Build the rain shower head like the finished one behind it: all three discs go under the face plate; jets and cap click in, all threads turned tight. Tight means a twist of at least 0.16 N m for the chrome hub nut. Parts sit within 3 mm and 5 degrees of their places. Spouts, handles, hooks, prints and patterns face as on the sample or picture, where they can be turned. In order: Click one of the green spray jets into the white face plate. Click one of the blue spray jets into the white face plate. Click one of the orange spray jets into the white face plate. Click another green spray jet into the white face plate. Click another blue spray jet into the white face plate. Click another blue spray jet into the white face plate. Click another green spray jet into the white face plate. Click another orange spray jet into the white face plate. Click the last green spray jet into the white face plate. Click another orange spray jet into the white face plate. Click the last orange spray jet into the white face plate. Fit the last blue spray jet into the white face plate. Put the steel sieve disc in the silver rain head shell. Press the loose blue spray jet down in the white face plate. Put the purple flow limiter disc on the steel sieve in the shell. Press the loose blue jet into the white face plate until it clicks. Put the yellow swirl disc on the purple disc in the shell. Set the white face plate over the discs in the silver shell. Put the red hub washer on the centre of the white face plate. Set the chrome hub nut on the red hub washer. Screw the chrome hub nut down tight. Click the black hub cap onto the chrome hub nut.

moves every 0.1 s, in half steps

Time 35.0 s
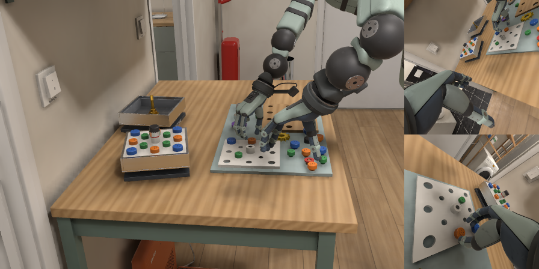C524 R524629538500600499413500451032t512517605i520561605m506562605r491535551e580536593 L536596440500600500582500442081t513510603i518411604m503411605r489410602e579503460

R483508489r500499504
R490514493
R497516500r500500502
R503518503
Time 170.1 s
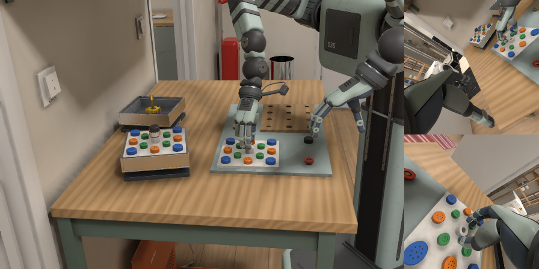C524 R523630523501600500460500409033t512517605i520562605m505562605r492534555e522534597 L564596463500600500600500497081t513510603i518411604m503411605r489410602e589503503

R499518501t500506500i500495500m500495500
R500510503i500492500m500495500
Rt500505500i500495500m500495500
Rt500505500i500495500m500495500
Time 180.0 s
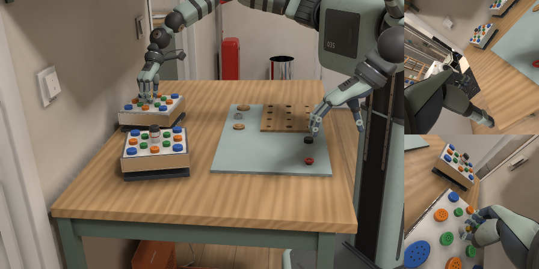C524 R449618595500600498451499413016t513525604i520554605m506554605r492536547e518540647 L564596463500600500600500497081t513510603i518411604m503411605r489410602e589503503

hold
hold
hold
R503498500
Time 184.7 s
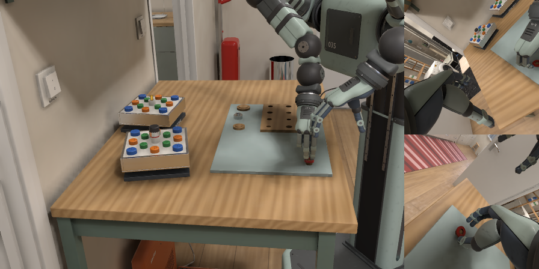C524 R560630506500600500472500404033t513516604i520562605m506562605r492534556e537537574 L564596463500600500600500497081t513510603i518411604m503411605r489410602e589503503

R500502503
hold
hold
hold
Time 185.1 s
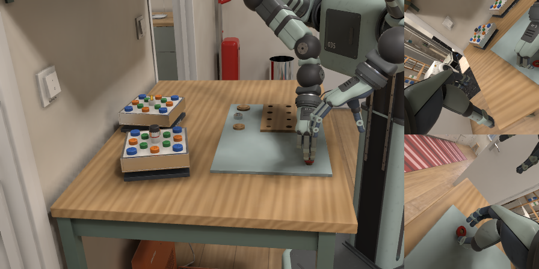C524 R560631506500600500472500404033t513516604i520562605m506562605r492534556e536539574 L564596463500600500600500497081t513510603i518411604m503411605r489410602e589503503

hold
hold
R499500504
R497500506
hold
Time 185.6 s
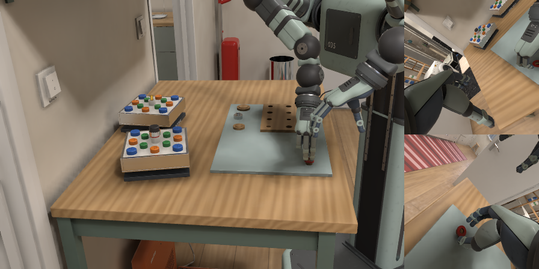C524 R559631506500600500472500404033t513516604i520562605m506562605r492534556e536539574 L564597463500600500600500497081t513510603i518411604m503411605r489410602e589503503

hold
hold
R503512503
R504522504t500501500i500499500m500498500
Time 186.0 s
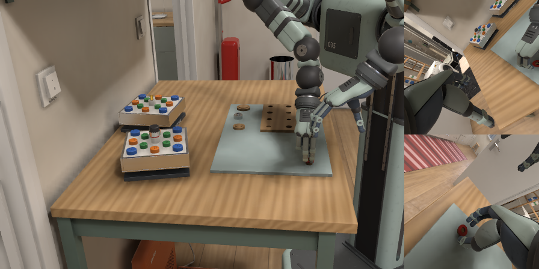C524 R559632506500600500472500404033t513516604i520562605m506562605r492534556e536539574 L564596463500600500600500497081t513510603i518411604m503411605r489410602e589503503

R503518503t500505500i500496500m500495500
R500510503t500506500i500492500m500495500
Rt500504500i500496500m500495500
Rt500504500i500496500m500495500
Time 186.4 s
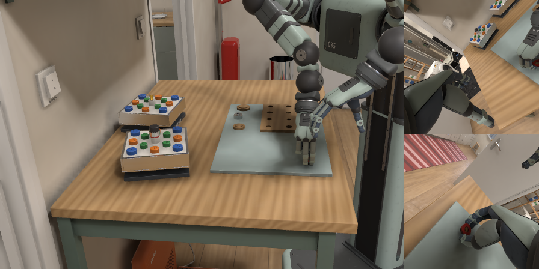C524 R559635506500600500472500404022t513522604i520556605m506556605r492534556e536541573 L564597463500600500600500497081t513510603i518411604m503411605r489410602e589503503

Rt500503500i500496500
R501496501t500499500i499500500m500499500
R500488503t500504499i499499500m500498499r500500499
R497478506500502500500t501510498i499497499m499495498r500500497
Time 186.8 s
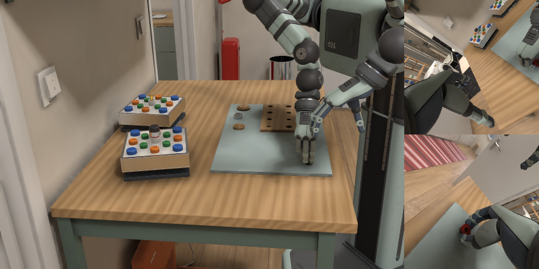C524 R559634506500600500472500404021t513522604i520555605m506554606r492534555e536541573 L564597463500600500600500497081t513510603i518411604m503411605r489410602e589503503

R484470516500504500500t501513497i499495499
R468466530500506500500m500494498
R449468545t500510498i499494499m500493498r500500498
R436470555500504500500t500507498i500495499m500494498r500500498
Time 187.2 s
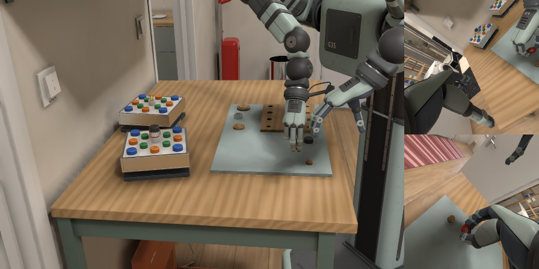C524 R551627513500600500469500405018t513524604i519554605m505554606r492534552e532535581 L564597463500600500600500497081t513510603i518411604m503411605r489410602e589503503

R427472562500506500500t500508498i500496499r500500498e453480581
R421474565500506500500r500500498
R420478567501504499500r500500498
R422480567501504499500
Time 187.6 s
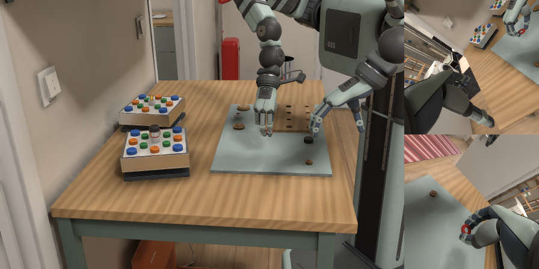C524 R534622527500600500465500406018t513523604i520554605m505554605r492534549e523530599 L564596463500600500600500497081t513510603i518411604m503411605r489410602e589503503

R421480565500506500500r500501498
R420482567
R421484565500504500500
R420484567500506500500e490508586
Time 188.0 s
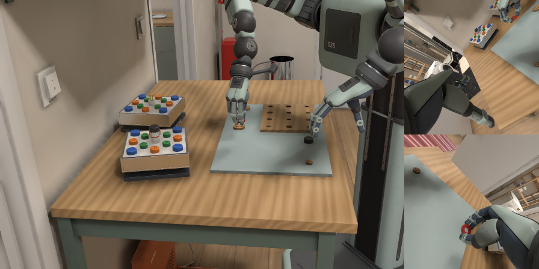C524 R516618541500600500462500408018t513523604i520554605m505554605r492535548e519529619 L564596463500600500600500497081t513510603i518411604m503411605r489410602e589503503

R421484565500506500500m500495498r500501499
R421486565500504500500
R421486565500504500500
R421486565500506500500
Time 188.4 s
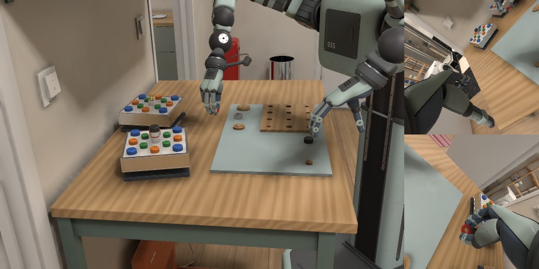C524 R500615554501600500459500409018t513523604i520554605m505554605r492536547e519530636 L564596463500600500600500497081t513510603i518411604m503411605r489410602e589503503

R421488565500506500500
R420488567501504501500
R418488565501504501500
R421488565500506500500e503516531
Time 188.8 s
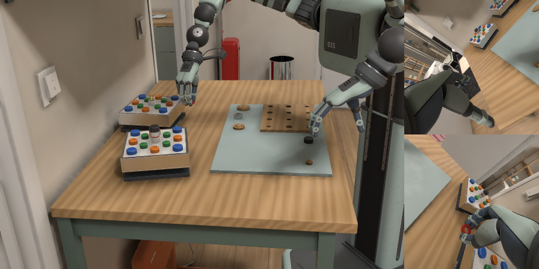C524 R482613568500600500456500410018t513523604i520554605m505554605r492536547e521532646 L564596463500600500600500497081t513510603i518411604m503411605r489410602e589503503

R422490564500506500500
R421492565500506500500t499509498
R422492564
R425490561500504503500
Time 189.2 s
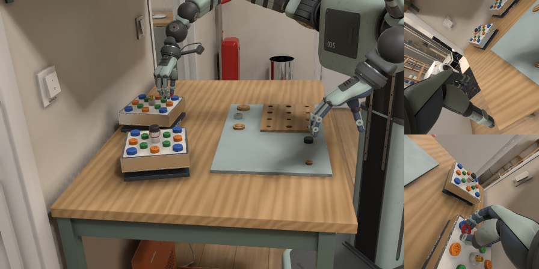C524 R462611584501600500452500412018t512523604i520554605m505554605r492536547e521535650 L564596463500600500600500497081t513510603i518411604m503411605r489410602e589503503

R432492554500506503500t501511497i499496499m500494498
R445496544500506500500t501512497
R456500535500504500500t501513496i499495498m500493497
R468500527t501509498i500497499m500495498
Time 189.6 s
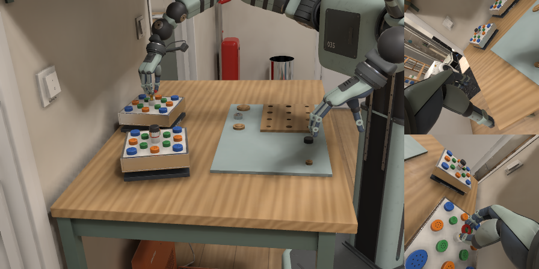C524 R450611594500600500449500414018t512524604i520553605m506554606r492536547e519537649 L564596463500600500600500497081t513510603i518411604m503411605r489410602e589503503

R484506516501502501500
R499510504
R503508500i499497499
R503504500
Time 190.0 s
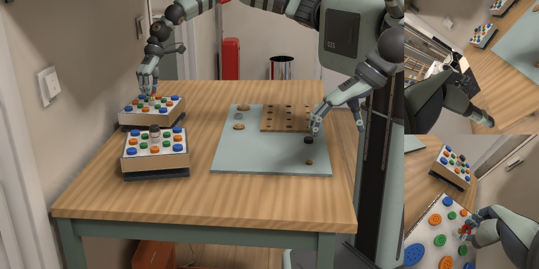C524 R449612595500600500448500414018t512523604i520554605m506554606r492536547e519538648 L564596463500600500600500497081t513510603i518411604m503411605r489410602e589503503

R503502500
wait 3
R503498500
hold
R506498497
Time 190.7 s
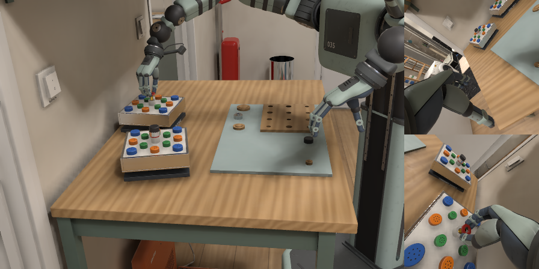C524 R449613595500600500448500414018t512523604i520554605m506554606r492536547e519539648 L564596463500600500600500497081t513510603i518411604m503411605r489410602e589503503

R506498497499500499500
hold
R503498500500500500500
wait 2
R501500501
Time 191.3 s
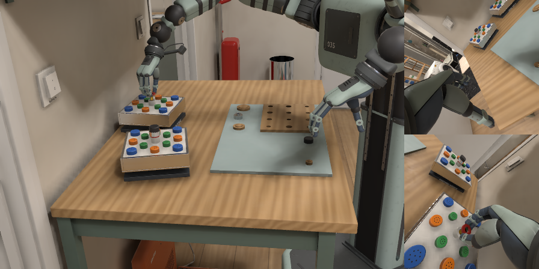C524 R449613594500600500448500414018t512523604i520554605m506554606r492536547e519539648 L564596463500600500600500497081t513510603i518411604m503411605r489410602e589503503

R500500500
R500504500
R503508500t502509498m499494498
R503512500
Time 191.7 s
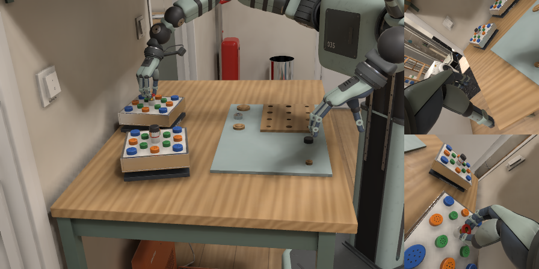C524 R449614594500600500448500414018t513523604i520554605m505554605r492536547e518539648 L564596463500600500600500497081t513510603i518411604m503411605r489410602e589503503

R503514500
R503512500
R503508500
R503504500
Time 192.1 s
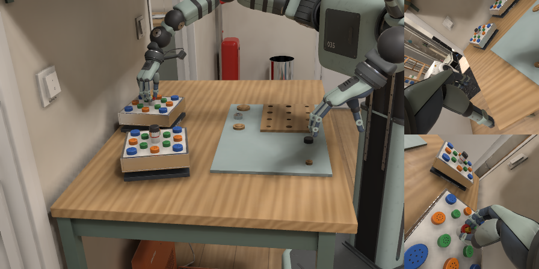C524 R449617594500600500448500414018t514523605i520554605m505553605r492536547e518541647 L564596463500600500600500497081t513510603i518411604m503411605r489410602e589503503

R503502500t500507499i500498500m500496499
Rt500502500i500499500m500499500
Rt500499500i500501500m500501500
hold
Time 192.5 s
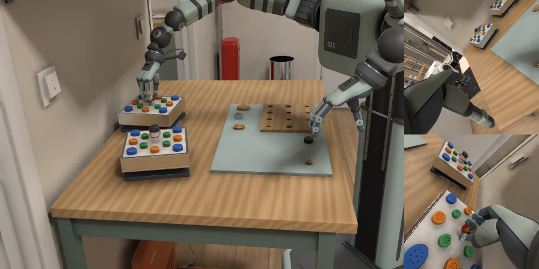C524 R449617594500600500448500414021t513521605i520555605m505554606r492536547e518541647 L564596463500600500600500497081t513510603i518411604m503411605r489410602e589503503

Ri500501500m500501500
Rt500499500i500501500m500501500
Rt500497500i500503500m500503500
Rt500494500i500506500m500507500r500499502
